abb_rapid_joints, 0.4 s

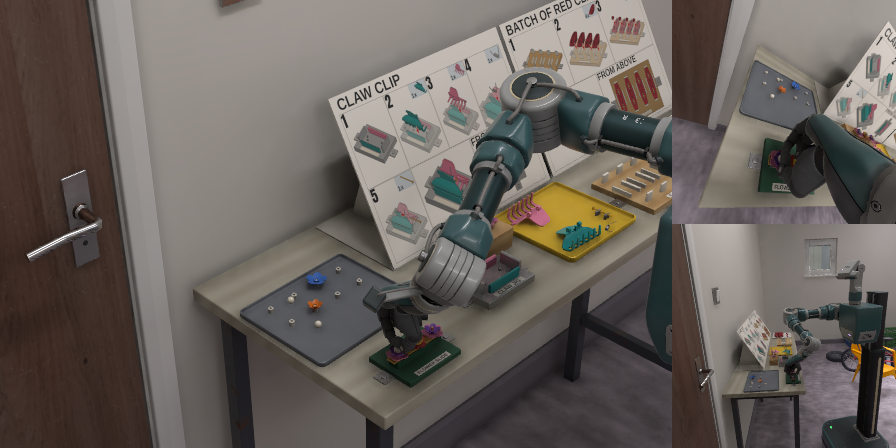R joints 90 5 -108 106 57 -98 134, 466 88 38, 2 2 -100, 86 -50 1, 0, tips 17 44 105, 19 53 107, 6 44 65, -9 41 58, -21 41 52. Torso joints 629. Camera -207 1178 1056, 49 -69 -53, -82 -57 -2
MoveAbsJ [90.5,5.5,-107.6,105.7,57.0,-98.0,133.9], vmax, fine, tool0;
g_MoveTo 0.0;
Set_thumb [16.8,44.3,104.6];
Set_index [19.2,53.2,106.8];
Set_middle [6.5,43.6,64.6];
Set_ring [-9.4,40.6,57.8];
Set_little [-21.3,40.5,52.2];
Set_torso [629.0];

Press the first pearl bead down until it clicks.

MoveAbsJ [90.2,5.3,-107.8,105.4,57.2,-98.1,133.6], vmax, fine, tool0;
Set_thumb [23.2,70.9,79.9];
Set_index [26.5,24.0,80.2];
Set_middle [6.5,44.1,63.5];
Set_ring [-10.4,41.5,56.8];
Set_little [-21.1,41.0,51.5];
